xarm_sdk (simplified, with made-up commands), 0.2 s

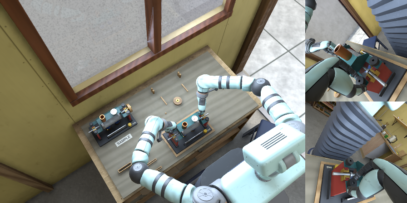R 440 -127 151, 0 -1 -100, -74 67 -1, 8, tips 12 25 104, 13 53 105, 5 37 53. L 443 89 150, 0 1 -100, 20 98 1, 8, tips 14 -24 105, 13 -52 105, 5 -37 53. Base. Camera 50 435 1609, 37 -22 -90, -56 -83 -3
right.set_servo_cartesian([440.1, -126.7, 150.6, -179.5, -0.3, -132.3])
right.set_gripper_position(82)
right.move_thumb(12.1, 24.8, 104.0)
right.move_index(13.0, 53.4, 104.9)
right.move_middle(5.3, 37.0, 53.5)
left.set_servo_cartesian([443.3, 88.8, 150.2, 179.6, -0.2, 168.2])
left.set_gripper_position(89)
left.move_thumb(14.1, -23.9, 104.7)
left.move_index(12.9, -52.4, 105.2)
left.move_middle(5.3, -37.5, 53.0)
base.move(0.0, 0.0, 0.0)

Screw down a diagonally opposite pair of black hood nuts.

right.set_servo_cartesian([440.0, -127.5, 150.8, -179.7, 0.1, -160.5])
right.set_gripper_position(0)
right.move_thumb(13.9, 35.2, 101.1)
right.move_index(14.6, 43.4, 102.0)
right.move_middle(5.3, 37.0, 53.3)
left.set_servo_cartesian([442.2, 87.3, 150.3, 179.6, -0.1, 139.8])
left.set_gripper_position(0)
left.move_thumb(12.1, -33.9, 100.7)
left.move_index(14.8, -41.0, 101.9)
left.move_middle(5.3, -37.1, 53.5)
